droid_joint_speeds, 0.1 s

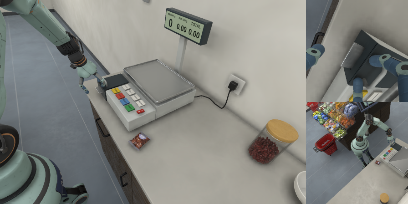R joints -47 18 117 -42 31 80, 368 307 98, 36 0 -93, 93 1 36, 70, tips 0 -67 147, 26 17 146, -26 17 146. Torso joints 282. Camera 185 -424 619, 46 59 -66, 82 -56 6

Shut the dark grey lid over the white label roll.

[-0.01, -0.03, 0.00, 0.02, 0.02, -0.02, 0.51, 0.000, 0.000, 0.000, 0.000, 0.000, 0.000, 0.001, 0.009, -0.004, 0.000]
